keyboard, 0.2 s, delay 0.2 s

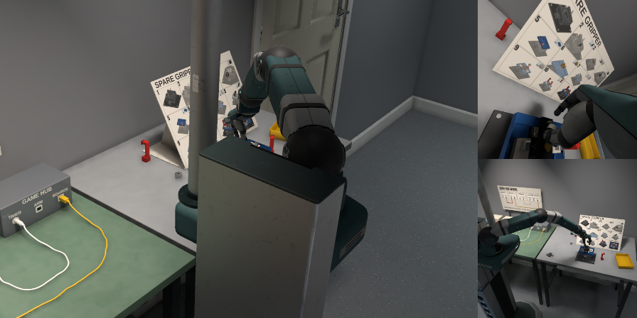R 57 907 1762, 19 98 9, -41 -1 91, 20, tips 15 23 124, 15 72 125, 6 44 75. Base. Camera 1017, 3 49 87, 100 -6 0

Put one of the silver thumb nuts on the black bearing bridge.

> a1 i3 q6 l4 x1
